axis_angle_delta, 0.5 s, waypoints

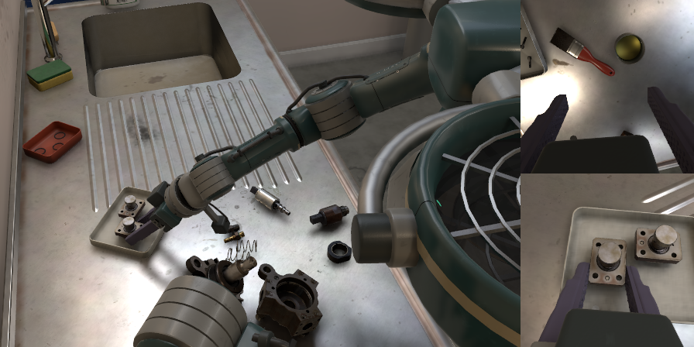R 559 -234 26, 64 -23 -73, -34 -94 0, 35. L 395 301 258, 0 0 -100, 0 -100 0, 80. Camera 356 523 814, -2 -75 -66, -100 3 -1

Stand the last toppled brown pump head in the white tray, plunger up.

right position: 0.1 0.0 -0.3; rotation: 0.12 -0.44 -0.89 0.1; gripper: 5.0
left position: 0.0 0.0 0.0
